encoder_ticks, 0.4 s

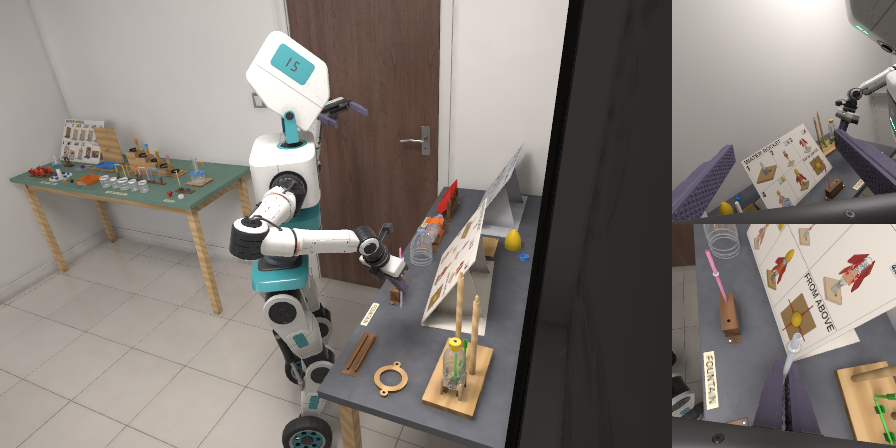R joints 63 110 -79 129 -81 43 -27, 357 -378 167, 42 31 -85, 64 -76 4, 4. L joints 14 49 56 130 -49 87 -16, 290 254 516, 44 -89 -10, -89 -43 -12, 128. Torso joints 388. Base. Camera 156 -1478 987, 2 88 -47, 99 -7 -9
2769,3300,1145,3521,1129,2540,1746,4,2209,2604,2680,3526,1491,3040,1870,128,388,0,0,2048

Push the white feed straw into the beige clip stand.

2762,3324,1171,3397,1159,2529,1787,3,2208,2604,2679,3526,1490,3040,1870,128,388,0,0,2048
